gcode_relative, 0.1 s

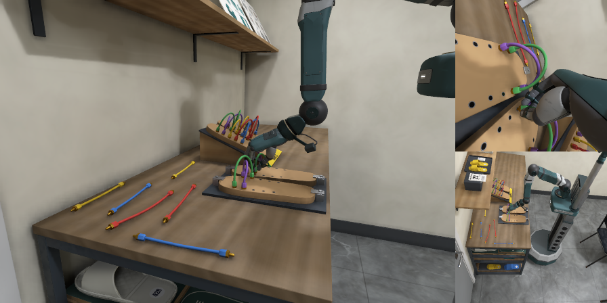R 539 76 55, 34 -27 -90, 81 58 13, 1, tips 16 38 124, 24 56 125, 6 54 125. Base. Camera 219 822 307, 48 -84 -25, -87 -50 1

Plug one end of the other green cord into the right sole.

G91 G1 X-0.2 Y0.7 Z-2.5 A0.0 B0.0 C0.0 S0.1
